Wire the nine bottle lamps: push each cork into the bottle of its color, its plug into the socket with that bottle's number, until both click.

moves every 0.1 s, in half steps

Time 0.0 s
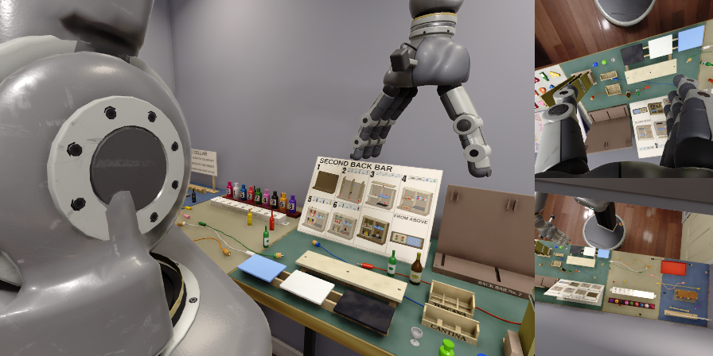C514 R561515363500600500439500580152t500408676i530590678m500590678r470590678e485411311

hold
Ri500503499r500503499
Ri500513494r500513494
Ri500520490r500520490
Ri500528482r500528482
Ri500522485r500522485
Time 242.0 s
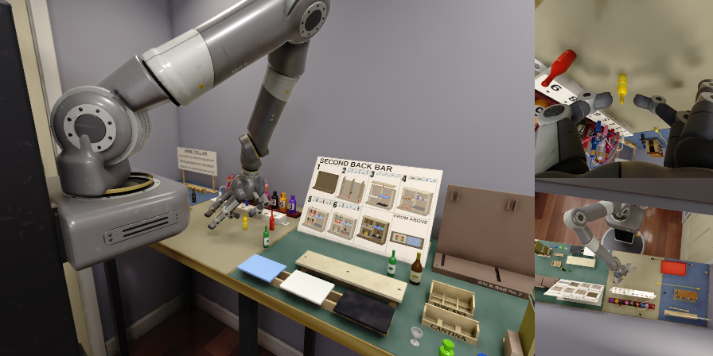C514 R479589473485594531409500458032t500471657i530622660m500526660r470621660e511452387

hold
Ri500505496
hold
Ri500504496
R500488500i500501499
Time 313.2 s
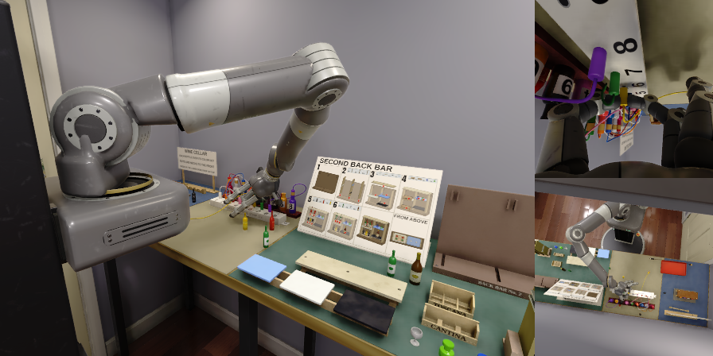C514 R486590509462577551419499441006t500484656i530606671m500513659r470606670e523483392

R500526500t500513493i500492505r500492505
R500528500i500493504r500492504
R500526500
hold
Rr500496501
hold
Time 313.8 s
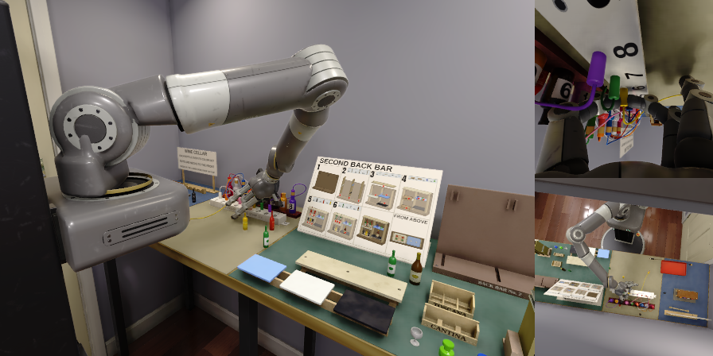C514 R485591509462577551419499441006t500484655i530599675m500514658r470597675e523483393

R499518498t500508496m500485492r500499500
R499514498t500501499m500497499r500502499
R499510498t500499500m500501500r500503499
Rt500497500m500502500
Rt500496501m500503501
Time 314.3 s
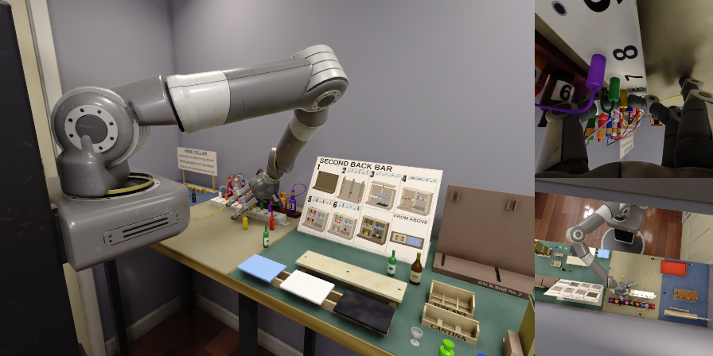C514 R486592509462577551419499441010t500482655i530599675m500515658r470597675e523483393

R500504500t500497500
hold
Rt500499501i500507496m500502501r500508496
Ri500514492r500513493
Rt500499502i500516490m500502501r500519488
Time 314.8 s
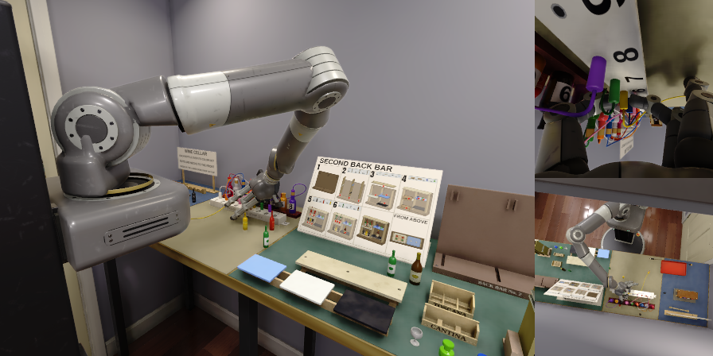C514 R486592509462577551419499441015t500479656i530608670m500518659r470606670e524484393

Ri500514490r500518488
R499492498t500493501i500510492m500507500r500513490
R499472498t500492501i500510492m500508500r500509493
R497448495500502500500i500508494
R496422491497504499500
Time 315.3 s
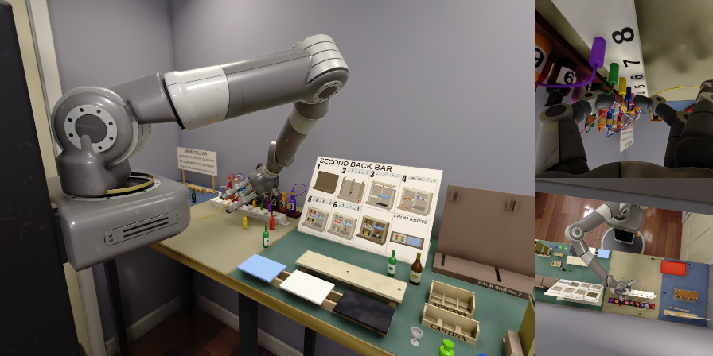C514 R485584508463577551419499442030t500472658i530624658m500526660r470624658e523479391

R487416488492508497500r500501499
R476438488486516494500i500501499
R467464488482524491500i500502498
R463486489478526491500
R464502491476526492500
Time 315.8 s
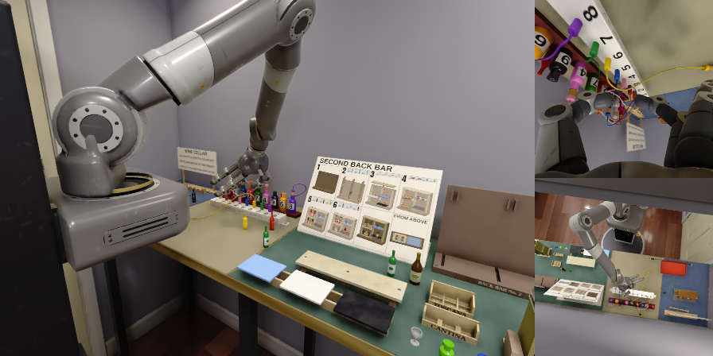C514 R478572505477587544409497459032t500471658i530623659m500526660r470624657e507451397

R466508490476526492500
R466506490476526492500i500503497
R465506488477528494500e419462552
R464506491475528495500
R466506490474526497500
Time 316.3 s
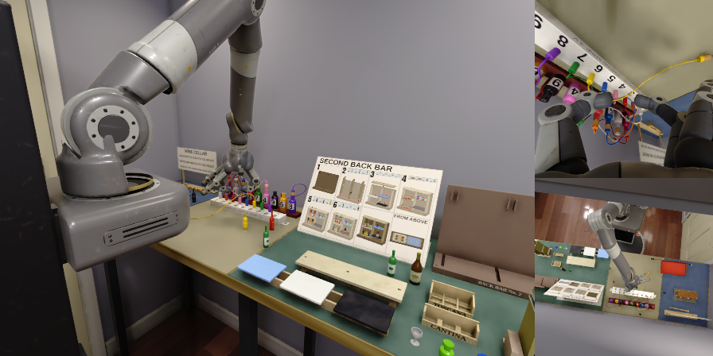C514 R469574502491596527401495485032t500471658i530622659m500526660r470624657e484438413

R464506491475526499500
R463508489475526499500
R465508488474526502500
R465510488475526504500
R463510489475526504500
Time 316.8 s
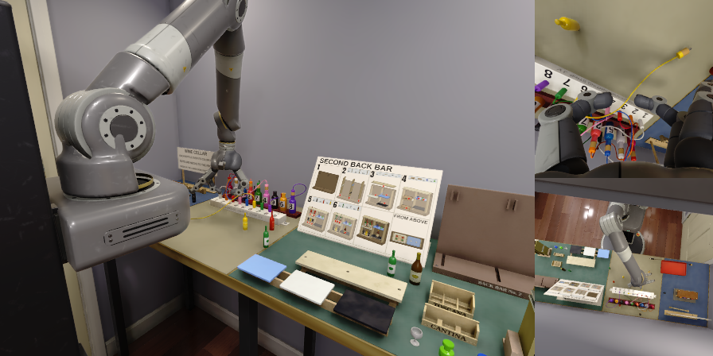C514 R459577498494600506401493512032t500471658i530622659m500526660r470624657e473439423

R463508489476526505500
R463508489477526507500
R466508490476526510500
R465508488476526510500
R463508489479526511500
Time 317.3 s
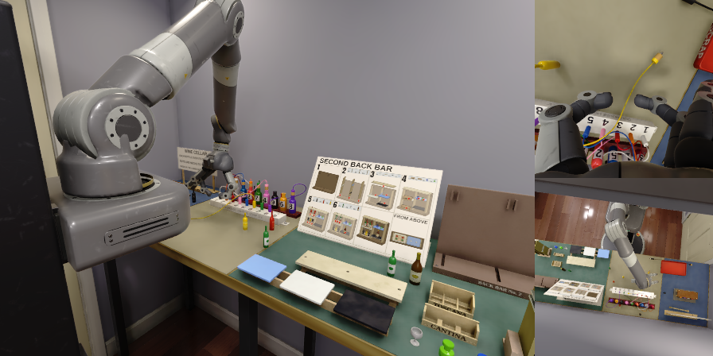C514 R448579495485598486408492539032t500471658i530622659m500526660r470624657e470445431

R463508489479526513500
R465508488479526515500
R465510488479526515500
R465508488481526516500
R463508489482526518500
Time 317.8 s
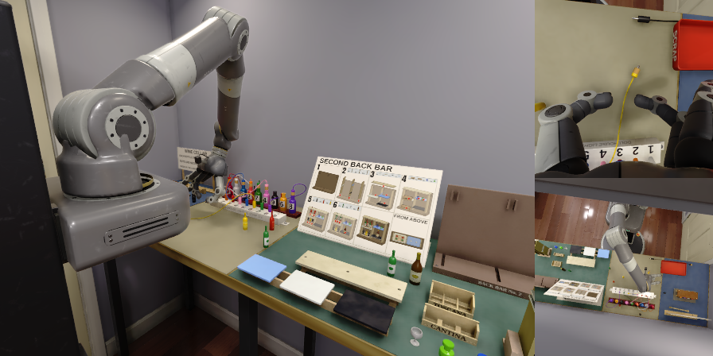C514 R439581492468591474421490561032t500471658i530622659m500526660r470624657e473452436

R465508488483526520500
R466510490483526520500
R465510488486526521500
R465516488488526520500
R468530489488526520500
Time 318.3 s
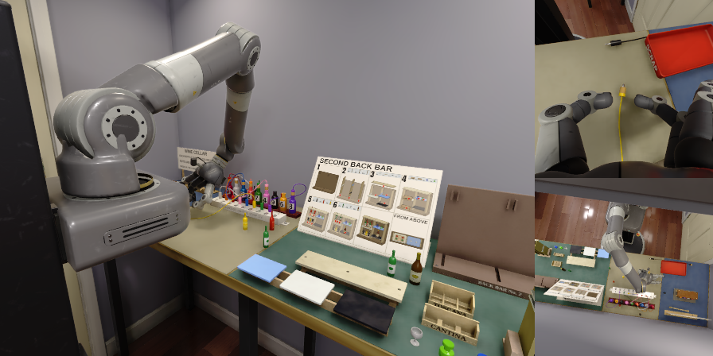C514 R427584489444578473443488581032t500471658i530622659m500527660r470624657e479461437

R472544489489522519500
R484548495495512512500
R495538498
R500520500
hold
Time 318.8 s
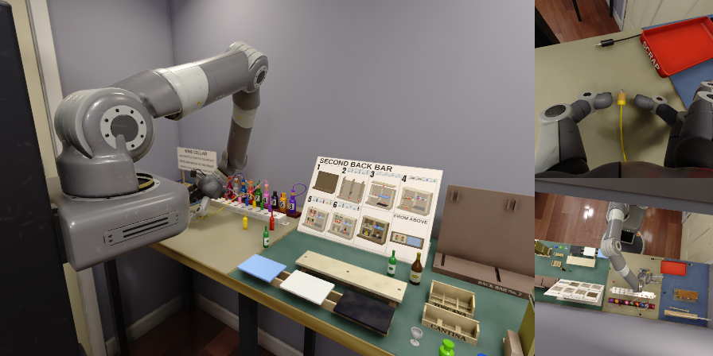C514 R424593488436573474451487586032t500471658i530622659m500527660r470624657e484471440

R502500499
hold
R500502500t500505500i500502498m500495500
R498514501
R498524501t500505500
R501526502t500504500i500503497m500495500
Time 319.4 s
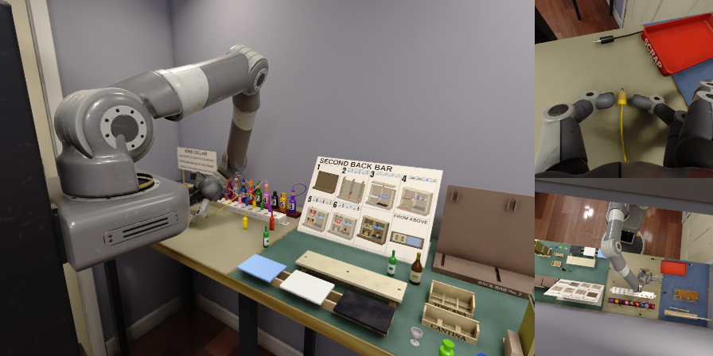C514 R424596488436573474450487586024t500475658i530621660m500522660r470624657e484473441

R502520499m500495500
R502510499t500503500
R500504500t500503500m500495500
Rt500503500m500495500
Rt500504500m500495500
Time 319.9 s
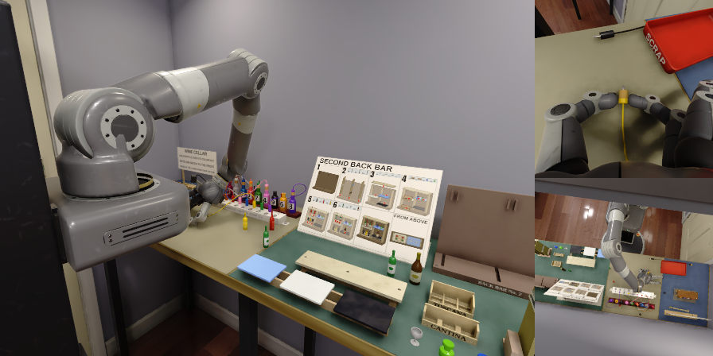C514 R424599488437573474451488586014t500479657i530621660m500516660r470624657e484475441

Rm500495500
Rt500504500m500501500
Rt500501500m500497499
Rt500506496i500501499m500488493r500495504
Rt500511493i500497502m500479487r500493506
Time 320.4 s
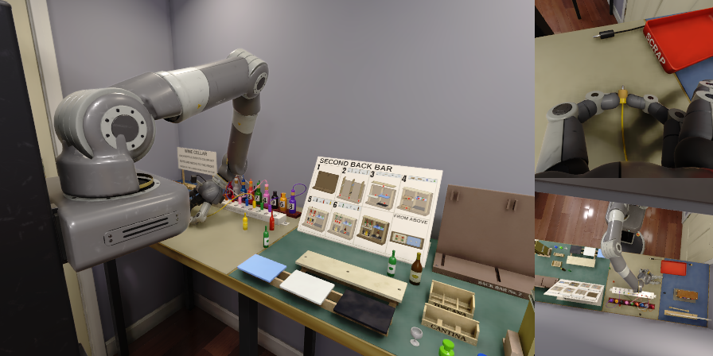C514 R424599488437573474451487586008t500481657i530621661m500513660r470624658e484475441

Rt500514492i500494505m500476484r500493506
Rt500515492i500493505m500475484r500492506
Ri500495504r500492506
R500494500i500495503r500492506
R501478497i500494504r500492506
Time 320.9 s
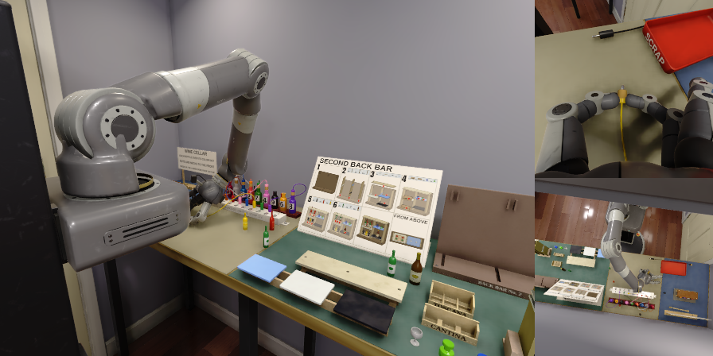C514 R424598488436573475451487586008t500481658i530611668m500512660r470617663e485475441

R504456498501496497500t500516491r500492506
R510438502504492491500t500513493i500494504m500480487r500492505
R515430504506488486500t500510495i500494503m500485491r500492505
R522428504511484481500t500507496i500496502m500488493r500492505
R527428504515480477500t500509495m500486492r500492505
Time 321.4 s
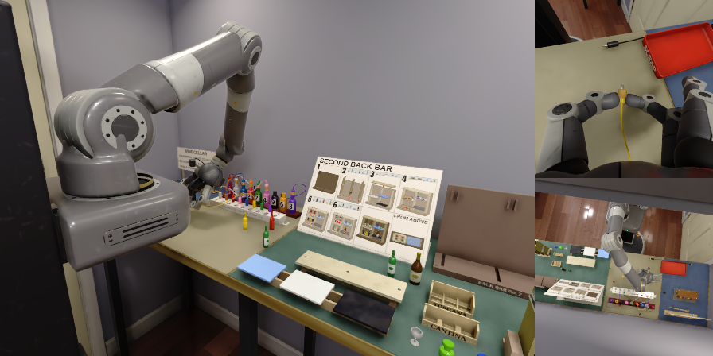C514 R428582489446580474442487581008t500481658i530602674m500512660r470605671e479458436

R529428504515480477500t500508495i500497501m500487492r500492504
R530432505515480477500t500509494m500484490
R532436506518478478500t500511494m500482489
R537442506518478478500t500513493i500497501m500480487r500497501
R543450505521478478500t500510494i500495502m500484490r500496502
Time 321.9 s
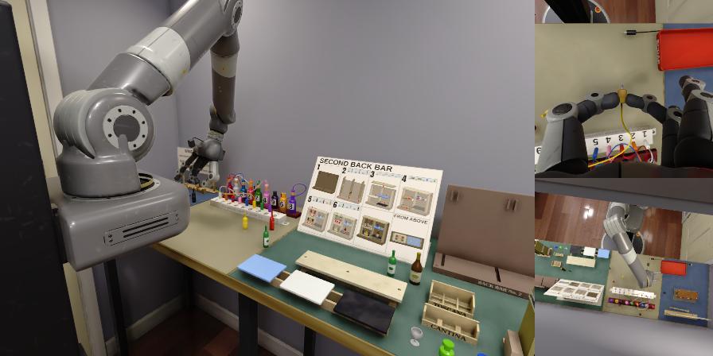C514 R438564490470594481425489565008t500481658i530598675m500512660r470596676e469439426

R550462506521478480500t500507496i500495502m500488493r500496502
R561476505522478482500r500498501
R568484506522478482500
R570490505522480482500i500501500r500501499
R570492505523480484500i500501500
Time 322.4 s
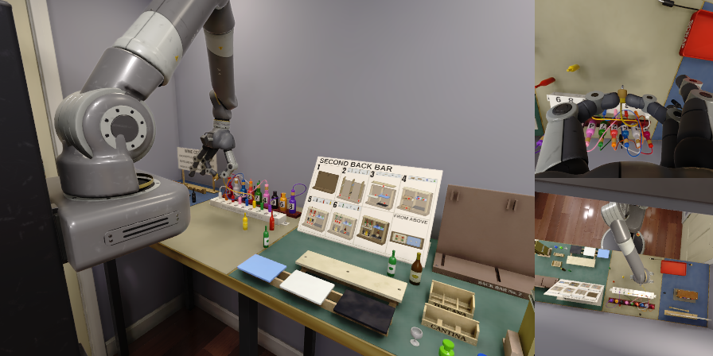C514 R453558492488599496413491548008t500481658i530594677m500512660r470593677e466429415

R572492506525478487500t500508495m500487492
R572490506527478487500t500507496m500488493
R572492504528478488500t500509495m500486491
R570490505528478488500t500510494m500483489
R572492506527480491500t500512493m500481488
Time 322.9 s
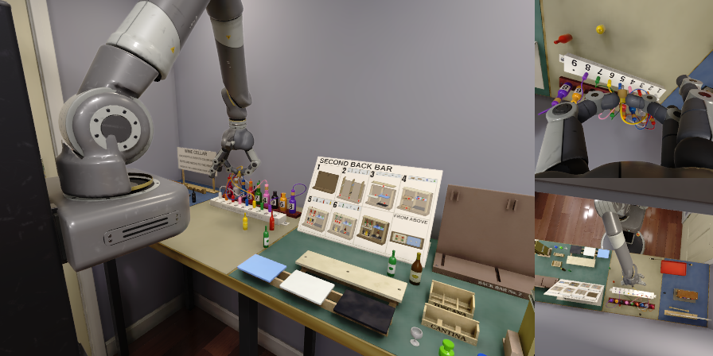C514 R475555494499597522403494524008t500481658i530595677m500512660r470594676e470424404

R572492506528480493500t500510494i500499500m500483490
R572492504529478495500t500512493m500481488
R570492505529478495500t500513492m500479486
R570494505530478496500t500515491i500501500m500477484
R569500508529478499500m500476483
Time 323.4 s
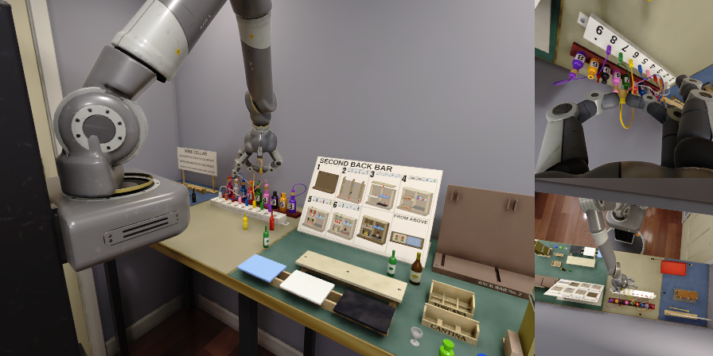C514 R495553497497588547400496501008t500481658i530594677m500512660r470594676e486428390

R567506509529478499500
R562514511530480501500
R551522512528482502500
R546528515525482501500
R538534517521484503500
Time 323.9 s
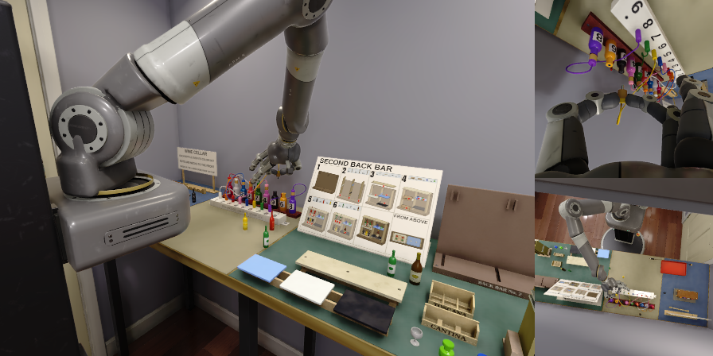C514 R510557501486574566402498481008t500481658i530595677m500512660r470594676e514452373

R532538520520484504500e569620463
R528540524520486504500t500513492i500499500m500479486r500498501e555620472
R519546529515490504500r500499501
R507546532510494502500t500514491m500477484
R496536529t500513492i500499500m500480486
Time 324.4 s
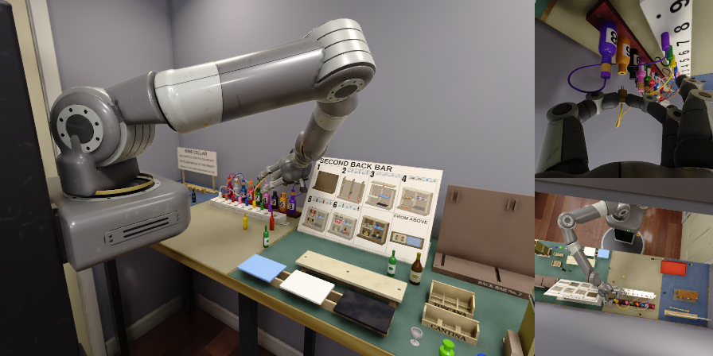C514 R517568508476563574405499469008t500481658i530594677m500512660r470593677e527481369

R493526521t500511494i500498501m500483490r500498501
R496512511500500500500t500510495m500484491r500499500
Rt500508496m500487493
Ri500501499r500501499
Ri500502499
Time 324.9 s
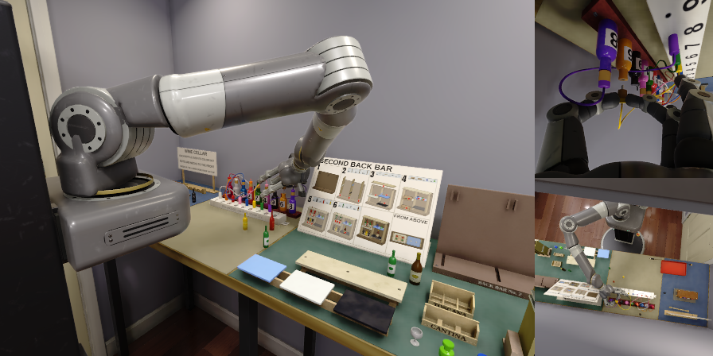C514 R516572511475563574405499469008t500481658i530592678m500512661r470592677e528484372

Rr500502499
hold
R498504501
R498510501502500499500
R498512501
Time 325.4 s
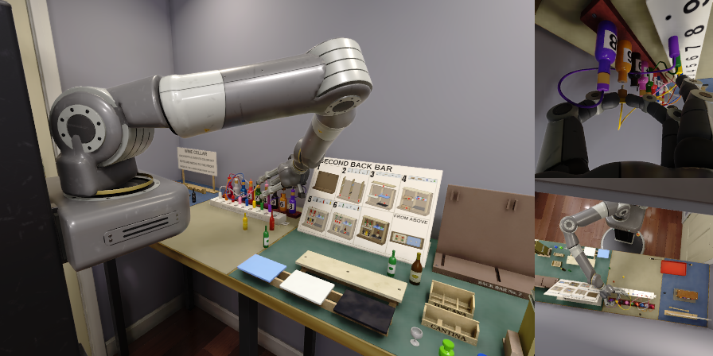C514 R515573511476562574405499469008t500481658i530594677m500512661r470594676e528485372

R500508500
R500506500
R500506500
R500506500
R500506500
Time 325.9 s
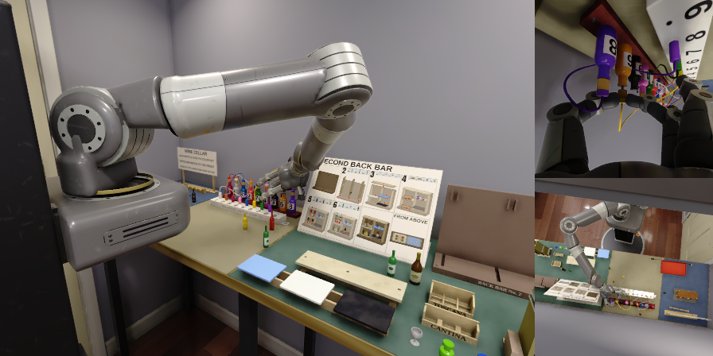C514 R515575511476562574405500469008t500481658i530594677m500512661r470594676e528487372

R500506500
Rt500510495i500501500m500485491
Rt500511494m500482490
Rt500513493m500480488
Rt500515491m500477485
R499506498t500517490m500474482
R499512498
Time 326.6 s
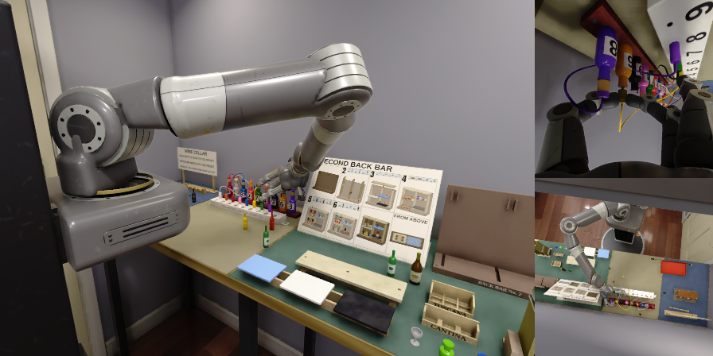C514 R516575511476562575405500469008t500481658i530595677m500512661r470594676e528487372

R499516498
R499516498
R499514498
hold
hold
Rt500516490i500501499m500475483r500502499
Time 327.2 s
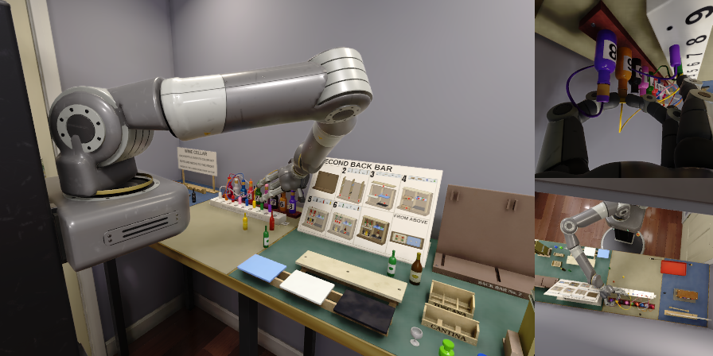C514 R516576511475562575405499469007t500481658i530595677m500512661r470594676e528489372

R499510498t500510494i500510495m500484490r500511495
Rt500501498i500521487m500500496r500520489
Rt500495499i500522486m500509499r500523486
Rt500494501i500519486m500510500r500519487
Rt500494501i500512491m500510502r500513490
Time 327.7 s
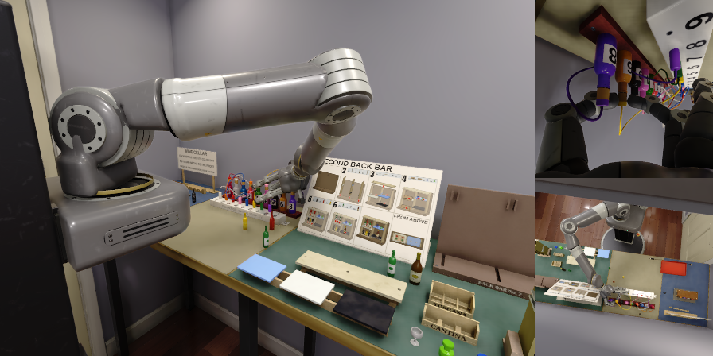C514 R516578511476562574405499469016t500479657i530617663m500518659r470617663e528489372

Rt500497501i500508494m500504501r500508494
Rt500499500
Rm500499500
hold
R500496500t500496500m500504500
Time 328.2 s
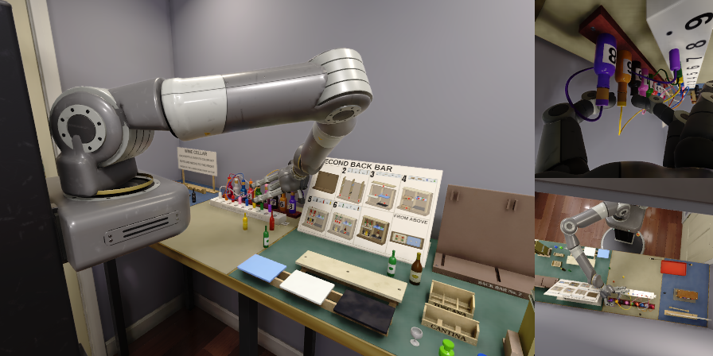C514 R515578511476562574405500469022t500476658i530625657m500522660r470624658e528489372

R499476498t500493500m500508500
R499452494t500493500
R495426489
R482410487
R459414485496506500500e470406488
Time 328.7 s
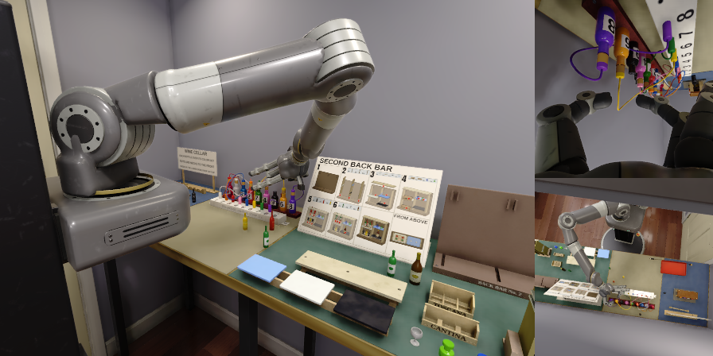C514 R514562509476562574405500469037t500469658i530625657m500529660r470623658e526477368

R437432487491512500500e456388506
R430464495487514497500e444384535
R437494500486516498500e430388565
R444506504486520498500e414392579
R447506502486520498500e406404581
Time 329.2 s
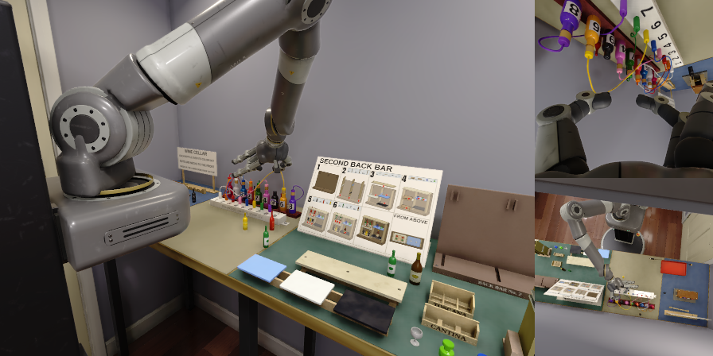C514 R498554507488570570401499484038t500468658i530625657m500529660r470623658e509447379

R445506501487518500500e396412583
R448506504487518500500e396430577
R454508503487518500500
R459506503488516499500
R459506503488514499500
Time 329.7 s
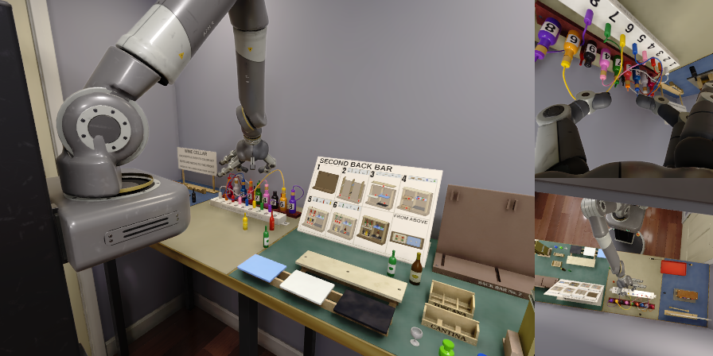C514 R484556508498578562400498501038t500468658i530625657m500529660r470623658e481428399

R458508501487514502500
R456506502487516502500
R456506502489516501500
R454506503489514501500
R456508502487516502500
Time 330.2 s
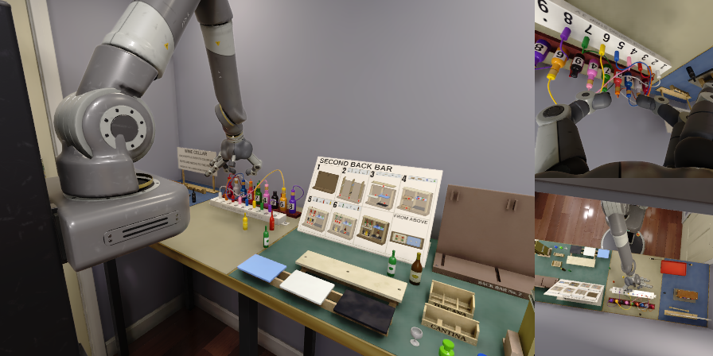C514 R472559508505584554401496515038t500468658i530625657m500529660r470623658e461423409

R454506503486518503500
R442508505484520504500
R435510504485522505500e442504527
R427512506483524506500
R421514504479528508500
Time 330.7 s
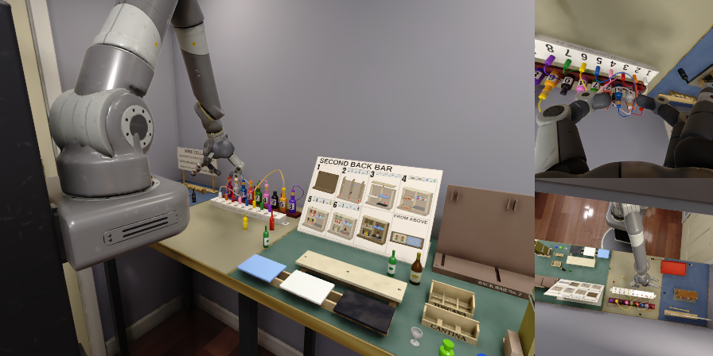C514 R456561509510591539407495536038t500468658i530625657m500529660r470623658e443424417

R412516504480528510500
R411516505481530512500
R413514506482530513500
R415514505480528514500
R413516506481528516500
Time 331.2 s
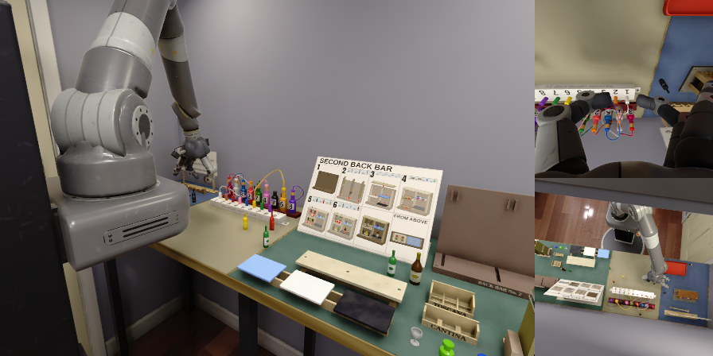C514 R432566510508598519421494562038t500468658i530625657m500529660r470623658e433429426

R411516506484530517500
R412516504487530518500
R414514503488528520500
R415514505488528520500
R413514506490530521500
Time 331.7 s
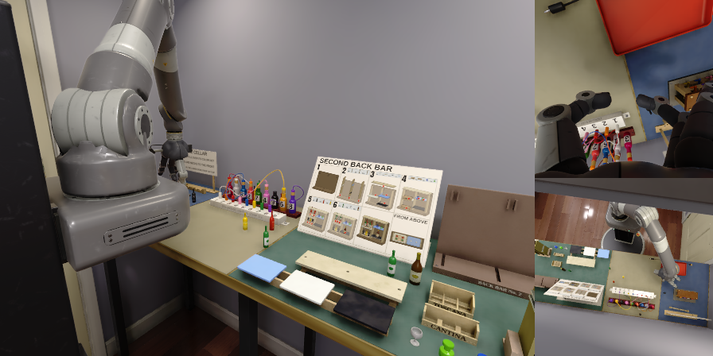C514 R407570511495600505444493582038t500468658i530625657m500529660r470623658e428437434

R412516504491530522500
R412516504491528522500
R415514505494528523500
R413514506494530523500
R414514503496530522500
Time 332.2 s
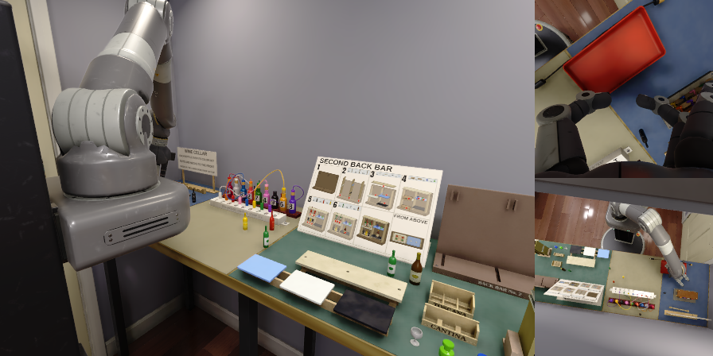C514 R382574512475597501471492595038t500468658i530625657m500529660r470623658e425444440

R413514506498528523500
R412516504499528525500
R412514504502530526500
R414514503504530525500
R413514506505530524500
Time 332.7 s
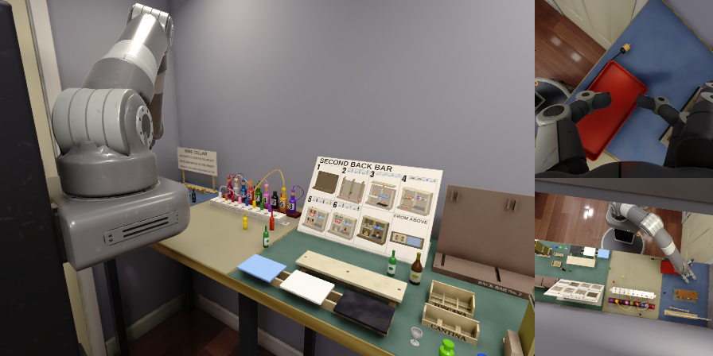C514 R357578513456589510501490599038t500468658i530625657m500529660r470623658e423449444

R412516504505530524500
R412518504505530524500
R421532504508528521500
R430550504509524518500
R453556501506516513500
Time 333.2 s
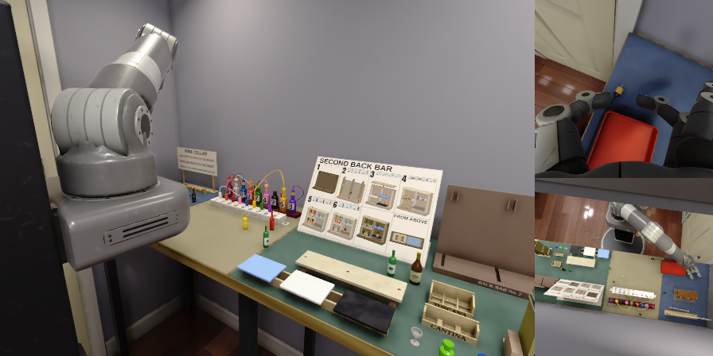C514 R333586515444578527530488595038t500468658i530625657m500530660r470623658e424461451

R483550502
R500532500
R502512499
hold
hold
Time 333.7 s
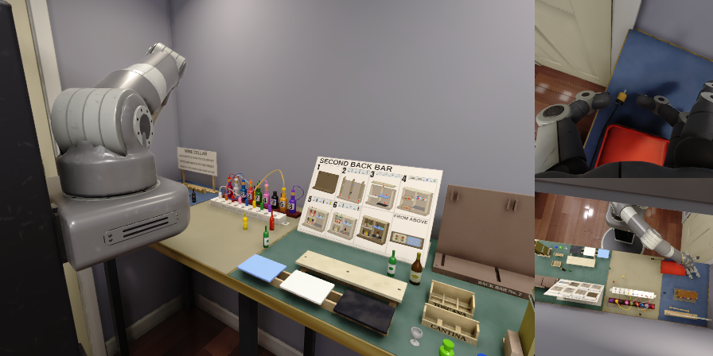C514 R331594515443577530533488594038t500468658i530625657m500530660r470623658e426470455

R501514502500502500500t500507500m500495500
R501526502500504500500
R501526502t500506500m500495500
R501518502m500495500
R500510500t500502500m500495500
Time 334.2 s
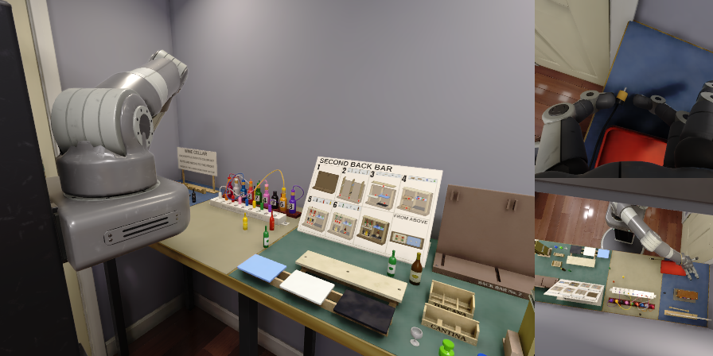C514 R331599516443577531534488593026t500475657i530625657m500524660r470623658e427474456

Rm500495500
R500504500t500502500m500495500
Rt500503501m500495500
Rm500495500
Rt500503501m500495500
